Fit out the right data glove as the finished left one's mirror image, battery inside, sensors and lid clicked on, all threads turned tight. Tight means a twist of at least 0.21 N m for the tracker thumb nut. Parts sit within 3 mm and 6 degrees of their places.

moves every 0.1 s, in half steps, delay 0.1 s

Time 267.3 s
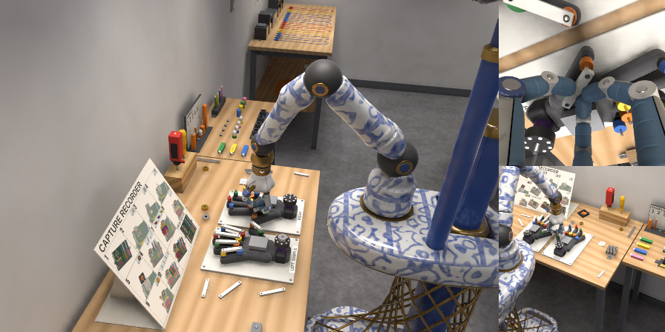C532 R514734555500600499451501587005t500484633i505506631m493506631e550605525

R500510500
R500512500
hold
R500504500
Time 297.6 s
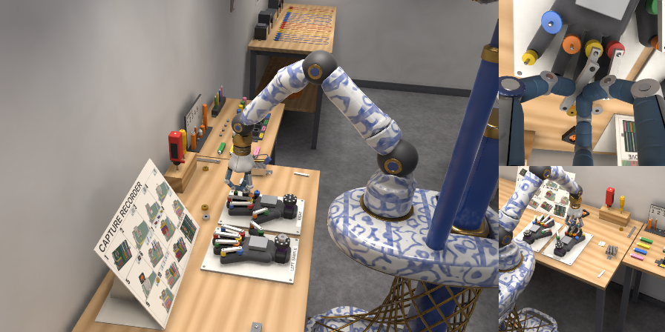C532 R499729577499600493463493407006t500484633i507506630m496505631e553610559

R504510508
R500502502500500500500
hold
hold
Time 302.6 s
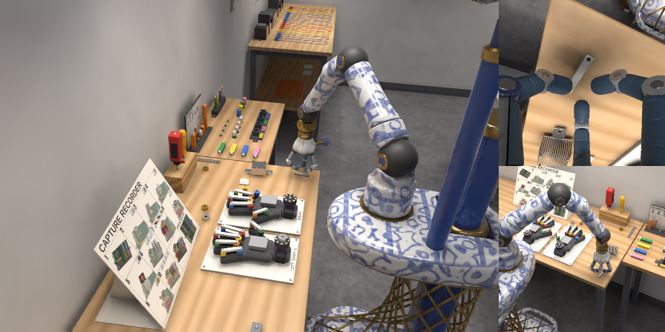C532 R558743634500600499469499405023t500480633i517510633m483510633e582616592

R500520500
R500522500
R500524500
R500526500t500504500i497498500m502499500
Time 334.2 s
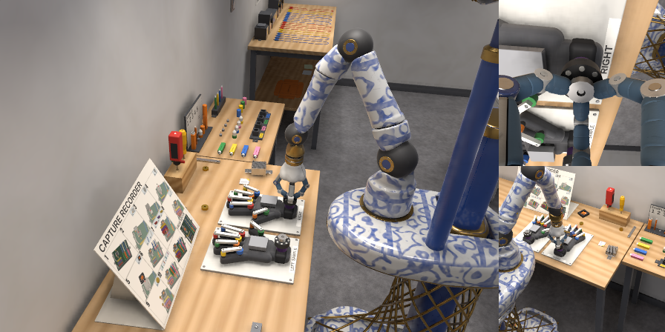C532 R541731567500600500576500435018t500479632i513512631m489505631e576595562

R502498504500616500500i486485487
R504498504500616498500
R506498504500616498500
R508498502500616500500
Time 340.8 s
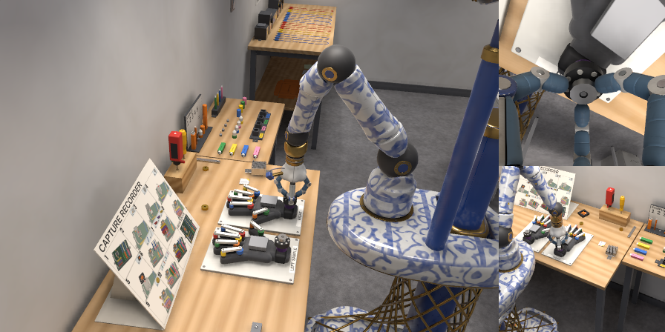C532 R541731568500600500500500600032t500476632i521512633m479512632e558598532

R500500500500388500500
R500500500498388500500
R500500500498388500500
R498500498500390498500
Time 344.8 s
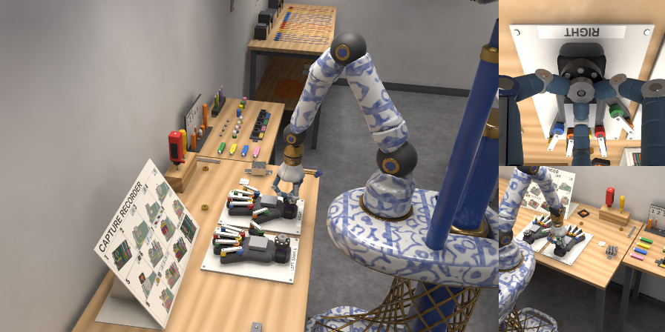C532 R540731569499600500428500430018t500480632i513513631m489506631e570594554

R512498496500618500500
R512498494500618500500
R512498492500618500500i488484488m517492486
R510498492500618500500
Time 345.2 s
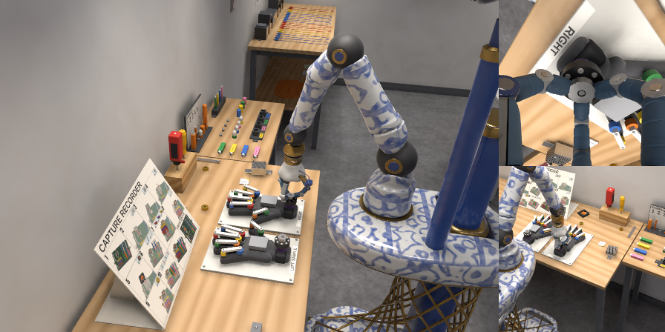C532 R540731569500600500400500505018t500480631i513513631m489506632e567594549

R508498490500618500500
R506498490500618500500i488483488e481504461
R504498490500618500500e481504459
R502498490502618500500e483506458
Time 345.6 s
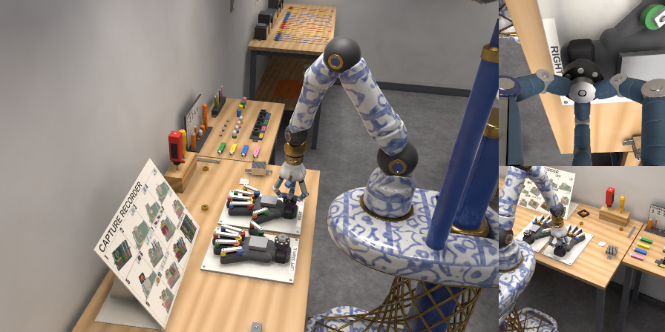C532 R541731569500600500436500577018t500480631i513513632m489507631e564595543

R500498492502616502500e483506460
R498496492502616502500i488482487
R498496494502618502500
R496498496502618500500
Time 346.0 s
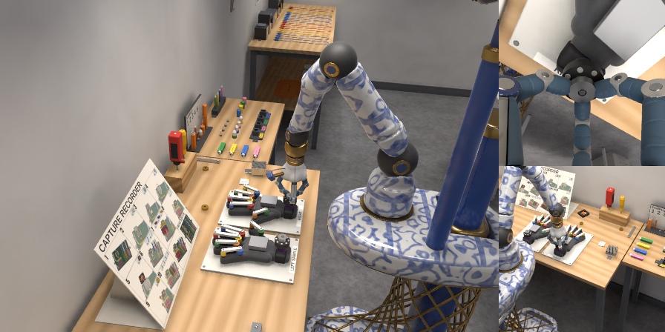C532 R542731568500600500512500599018t500480631i514513632m490507631e560597536

R494496498502616502500
R494496500502618502500
R494496502502618502500
R494496504502618502500
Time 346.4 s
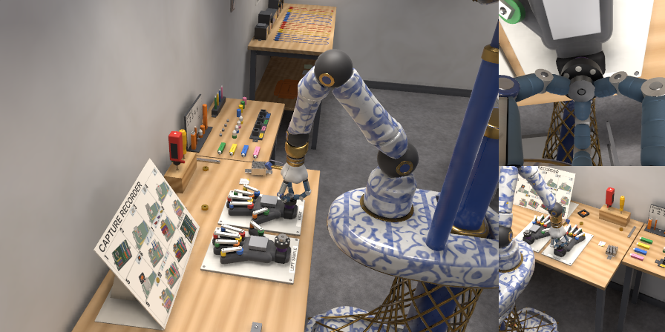C532 R542732567500600500581500559018t500479632i515511632m491506631e556599528

R494496506502618502500m514492488
R496496508502618502500
R496496510502618502500
R498496512502618502500
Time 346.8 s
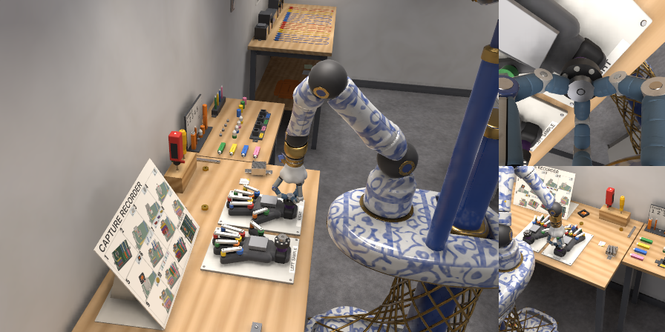C532 R541732566500600500598500482018t500479632i515511632m490506631e552603520

R500496512502620502500
R504496514502620502500i484489486m515491486
R506496514502618502500e481530471
R502500500500482500500e502496504
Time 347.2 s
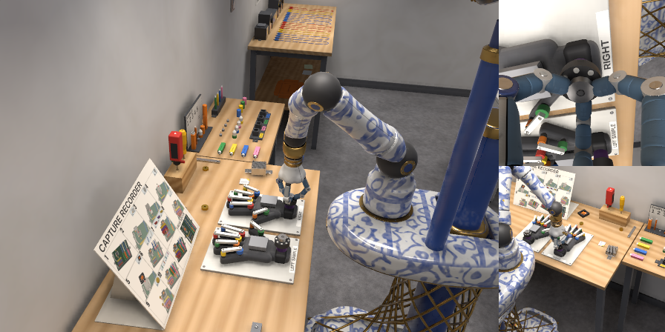C532 R541732567500600500554500416019t500479632i514509631m490509632e548608513

Ri486491489m516486485
hold
hold
hold
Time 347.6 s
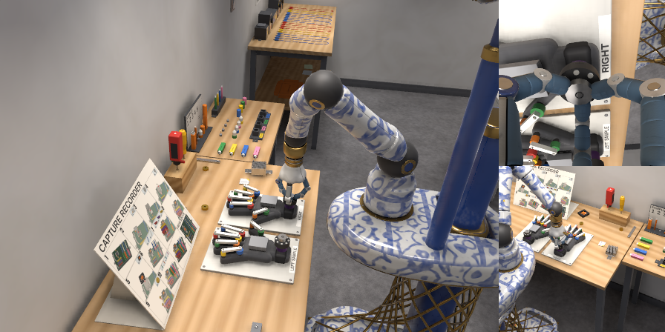C532 R541732567500600500568500427019t500478632i512511631m488508631e548608514

R500498500498508500500
R498498500500516500500
R498498500500522500500
R500498500500522502500
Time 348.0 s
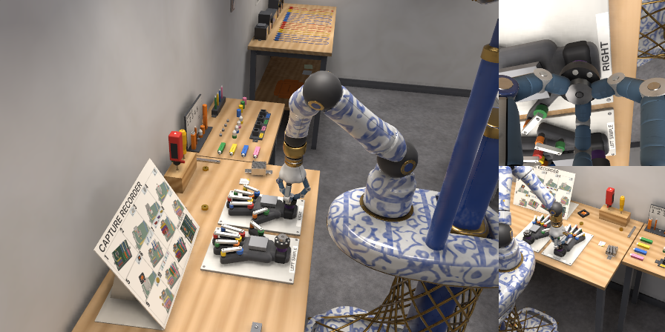C532 R541732567500600500562500422019t500478632i513510631m489508631e548608514

R500498500500522500500
R500498500500522500500
R500498500500522500500
R502498500500522500500
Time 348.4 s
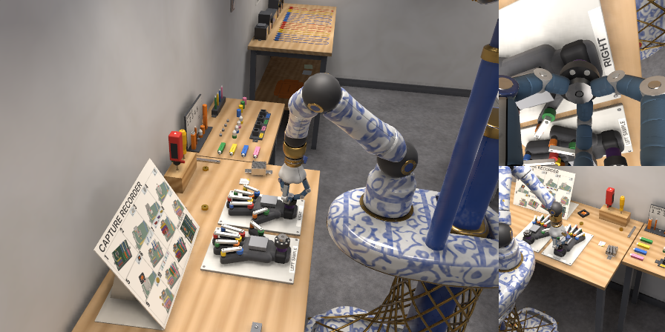C532 R540732566500600500549500413019t500478632i515508631m491509631e548609512

R502498500502518500500i484492488m514486486
R500500500500496500500
hold
Ri483494488m512485486
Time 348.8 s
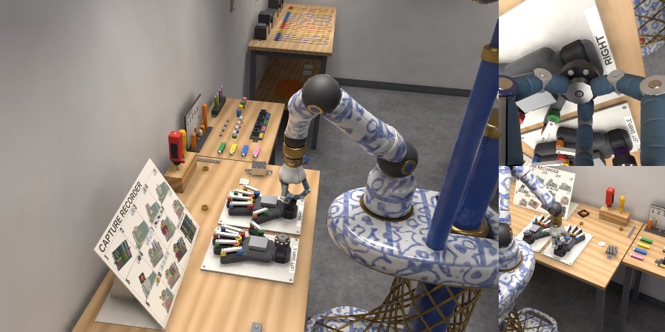C532 R540732566500600500546500411019t500478632i515508631m492510631e547610512

hold
hold
R502498500500498500500t500510494i488495492m510490491
R502498500500494500500t500503499i496498499m503496498
R500500500500482500500t500499500i501500500m500500501
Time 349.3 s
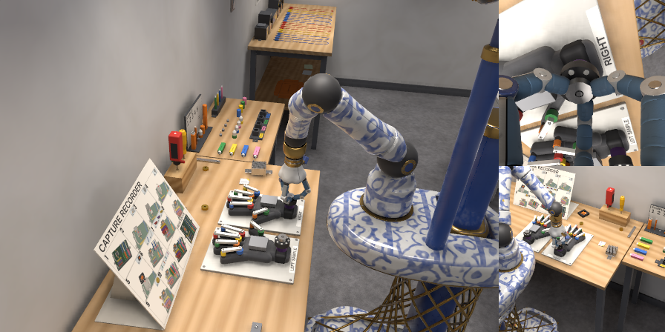C532 R540732566500600500547500412019t500478632i515509631m491509631e548609512

R500500500500466500500t500499500m499500500
R500500502498434500500t500499499i501501499m499501499
R500500502498404498500t500498500i502501500m499501499
R500498502500390498500t500497500i503501500m498502499
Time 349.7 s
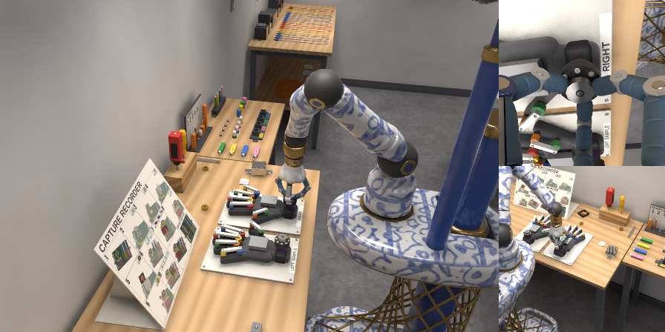C532 R540732566500600499575500433024t500476632i517511632m489510632e549607514

R500498502500386498500t500496500i503499500
R500498502500386498500t500499500i502499499m499501499e517480532
R500498502498386498500t500502500
R500498502498386500500
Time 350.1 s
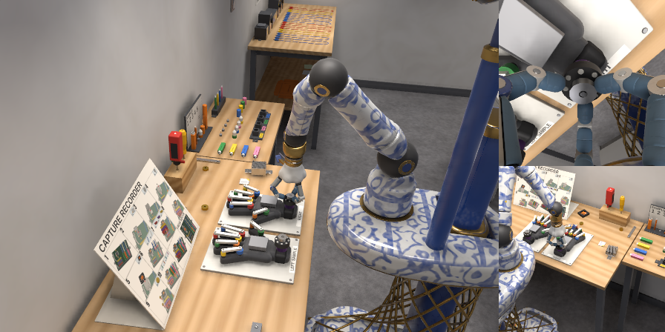C532 R541731567501600500600499509030t500473632i521512632m487512631e552603521

R500498502498384500500
R500498502500384500500i499499499m501499500
R500498502500386498500i499499500m502499500
R500498502500386498500e517490530
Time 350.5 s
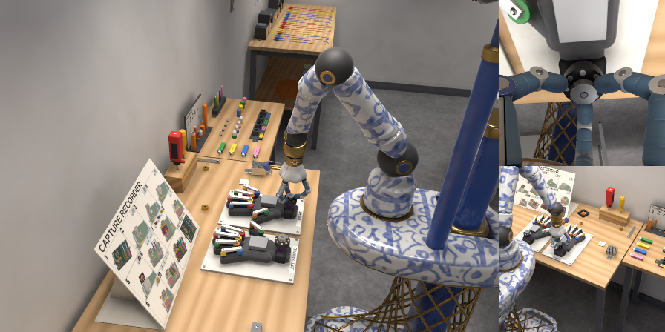C532 R541731567500600500561500579029t500475632i521511631m485512631e557598529

R498500502498386498500t500504500i499500501m498498501
R498500502498386500500t500506500i497499501
R500498502498386500500i501501501m498498500
R500498500500386500500t500504501
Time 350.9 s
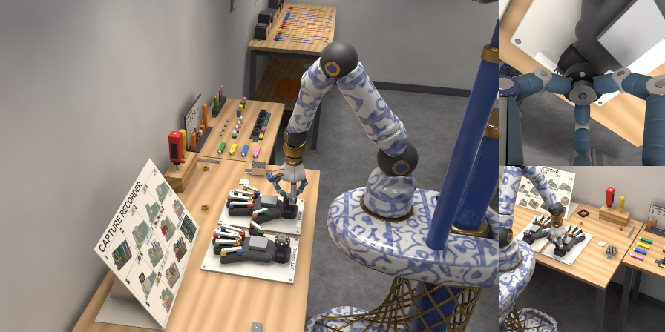C532 R541731568500600500483500599026t500479632i519511632m483510633e560596536

R500498500500394500500t500501499i497499499m504498498
R498500500500432498500t500506496i488494494m512494493
R498500502500474498500t500510492i482490488m519490487
R500500500500496500500t500511493
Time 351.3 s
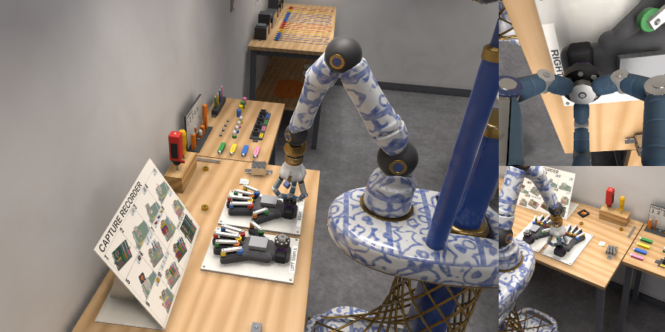C532 R541731568500600501430500571022t500481632i517510632m483509632e564595542

R500498500t500509494i488493492m515493490
Rt500508495i489493493m514494491
hold
hold
R500498500500544500500
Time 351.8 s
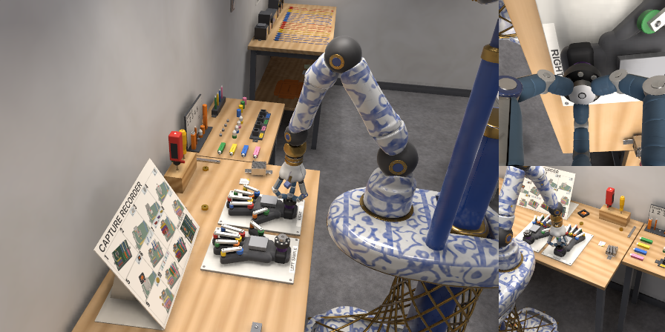C532 R541731568500600501430500571022t500481632i517510632m483509632e564595542

R500498500500590500500t500509494i488493491m515493490
R500498500500612500500t500508495i487495492m513493491
R500498500500614502500t500509494i485496491m513489490
R500498500502614502500t500511492i483496489m512485488
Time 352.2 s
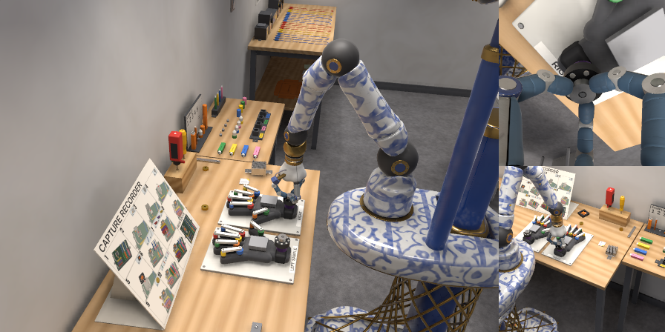C532 R541731568500600500482500598022t500481632i519506631m488514632e562596538

R500498500502608500500t500513491i480498488m513482486
R502498500500582500500t500512492i479501488m512481486e481512467
R502498500500556500500i479503489m511479486
R500500500500496500500m511478485
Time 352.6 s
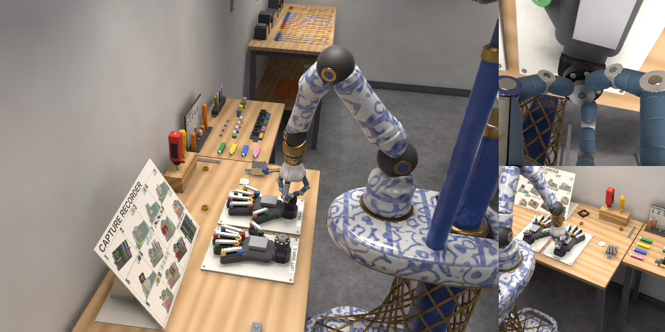C532 R540731568500600500547500589022t500482631i519502631m489516632e558598531

Ri478504488m510477485
Ri479505488
Rm511477485
Ri479505489m511476485
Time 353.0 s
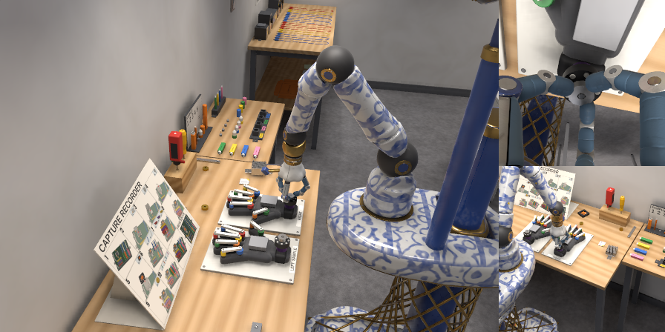C532 R540731568501600500541500591021t500482631i518503631m487515632e557598531

hold
R504500500500508500500i479507489m511475485
R504500500500516500500
R504500500500522500500i479508489m510474484
R500500500500498500500
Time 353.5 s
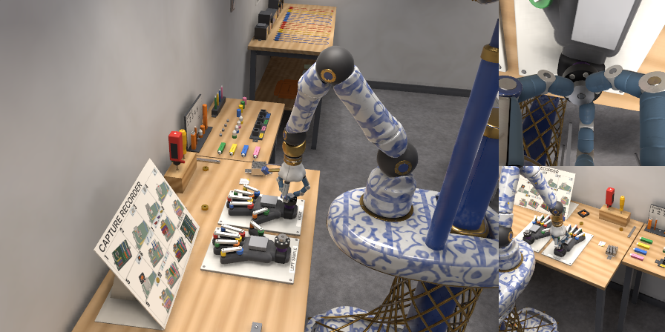C532 R540731568501600500545499589021t500482631i518503631m487515632e557598531

hold
hold
hold
hold
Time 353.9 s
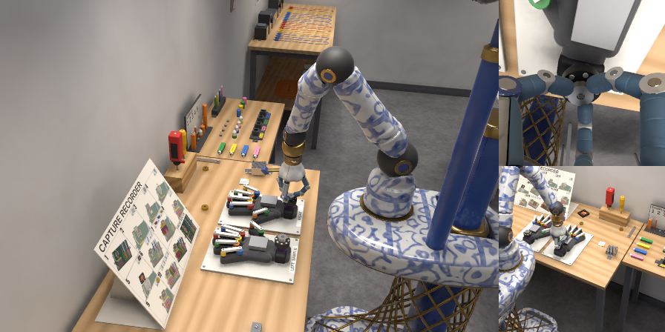C532 R540731568501600500543499590021t500482631i517505631m485513632e557598531

R502500500498502502500t500509494i484503492m512482487
R502498500496502502500t500503498i495500498m504494497
R502494500496502502500t500499500i501500500m500501500
R502486500t500499500i501501500m499501500
R502470500t500498500i502502500m498501500
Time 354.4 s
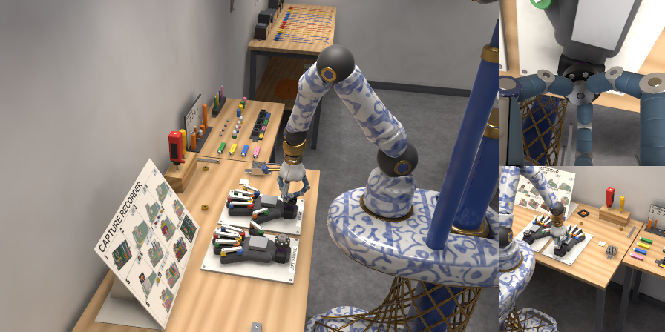C532 R540730568500600499543501590022t500481632i518504632m485513633e558598532

R500452500t500497500i502502500m497501500
R500434500t500495500i504505500m495501500
R500422500t500498501i502504501m497498500
R500412500t500494501i506507501m493501500
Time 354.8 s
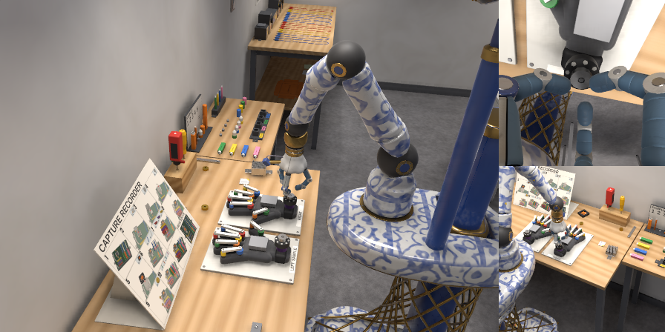C532 R540721568499600498544502590028t500478632i520507631m482515633e565593528

R500406500t500490503i509508504m490503503
R500404500t500487507i513510510m486507510
R500412500t500486512i513508512m487507512
R500432502
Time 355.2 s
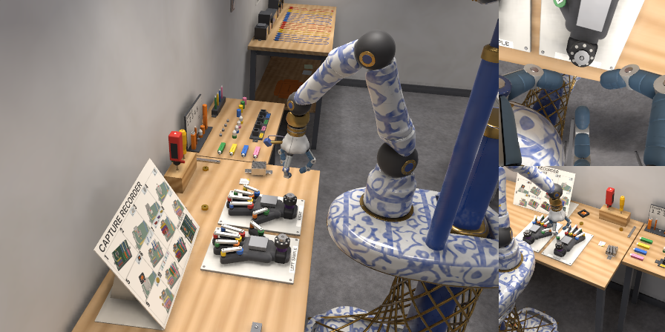C532 R541702568499600499544502590050t500467635i529516636m472517637e582585525

R500456502
R498478500
hold
Rt500499500
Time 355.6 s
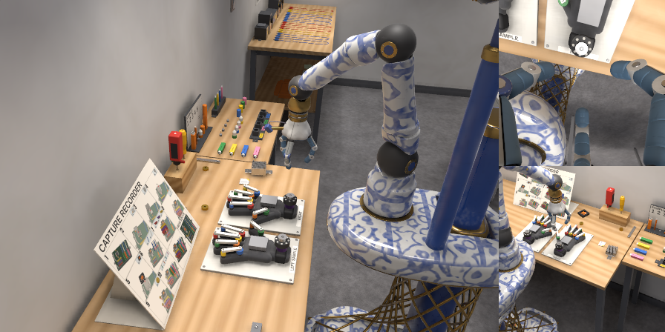C532 R541692568500600499544501590069t500458646i538521645m463522645e592582527

Rt500499500
hold
hold
hold
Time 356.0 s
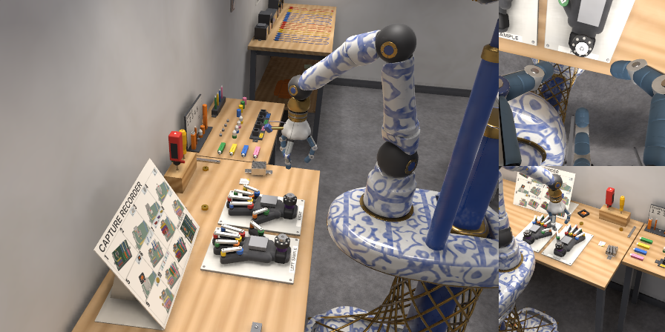C532 R541692568500600499544501590070t500457645i538521645m463522645e592582527

hold
hold
hold
hold
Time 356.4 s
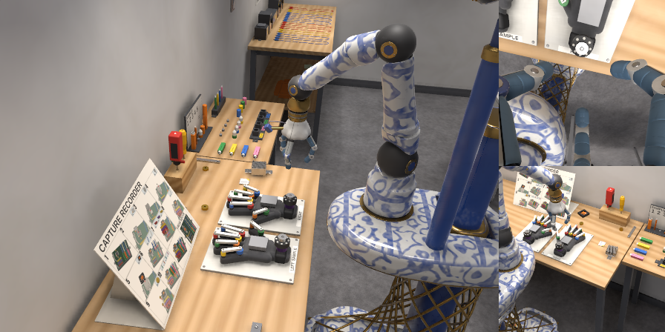C532 R541692568500600499544501590070t500457645i538521645m463522645e592582527

hold
hold
hold
hold
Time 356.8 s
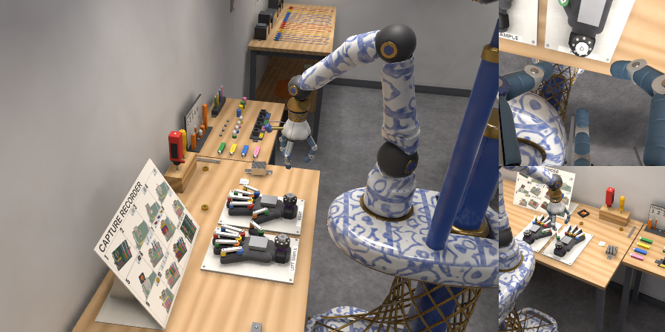C532 R541692568500600499544501590070t500457645i538521645m463522645e592582527

done
